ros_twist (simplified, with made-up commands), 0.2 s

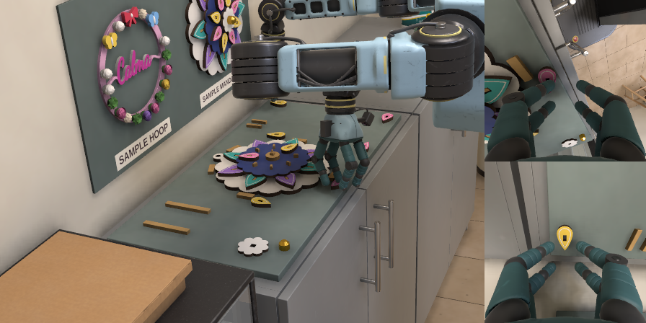R 639 -329 53, 12 1 -99, -6 100 0, 30, tips 18 -23 131, 19 23 132, -19 23 131, -19 -23 131. L 304 58 45, -7 25 -97, -91 38 16, 30, tips 18 23 131, 19 -22 131, -19 -23 131, -19 23 131. Base. Camera -179 1299 747, 44 -78 -44, -89 -45 -9

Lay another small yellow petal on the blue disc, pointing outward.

right_twist: {linear: {x: 0.000, y: 0.000, z: 0.000}, angular: {x: 0.00, y: 0.00, z: 0.00}}
right_gripper: {position: 0.030}
right_thumb: {thumb_x: 0.000, thumb_y: 0.000, thumb_z: 0.000}
right_index: {index_x: 0.000, index_y: 0.000, index_z: 0.000}
right_middle: {middle_x: 0.000, middle_y: 0.000, middle_z: 0.000}
right_ring: {ring_x: 0.000, ring_y: 0.000, ring_z: 0.000}
left_twist: {linear: {x: 0.022, y: 0.075, z: 0.000}, angular: {x: 0.00, y: 0.00, z: 0.00}}
left_gripper: {position: 0.031}
left_thumb: {thumb_x: 0.000, thumb_y: 0.000, thumb_z: 0.000}
left_index: {index_x: 0.000, index_y: 0.000, index_z: 0.000}
left_middle: {middle_x: 0.000, middle_y: 0.000, middle_z: 0.000}
left_ring: {ring_x: 0.000, ring_y: 0.000, ring_z: 0.000}
cmd_vel: {linear: {x: 0.000, y: 0.000}, angular: {z: 0.00}}
